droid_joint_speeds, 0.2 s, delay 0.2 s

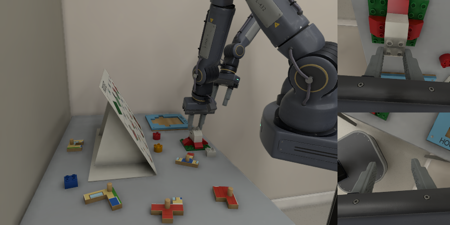R joints 12 29 24 129 -42 21 -22, 366 -94 144, 13 32 -94, 93 -37 0, 56. L joints -18 45 -9 122 -15 4 -26, 409 72 72, 19 -25 -95, 79 61 -1, 31. Torso joints 575. Base. Camera 145 879 367, 41 -87 -28, -90 -43 4

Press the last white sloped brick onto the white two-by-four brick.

[0.00, 0.01, 0.00, -0.01, 0.00, 0.01, 0.00, 0.49, 0.04, 0.12, -0.01, -0.04, -0.01, -0.09, -0.01, 1.00, 0.000, 0.000, 0.000, 0.00]
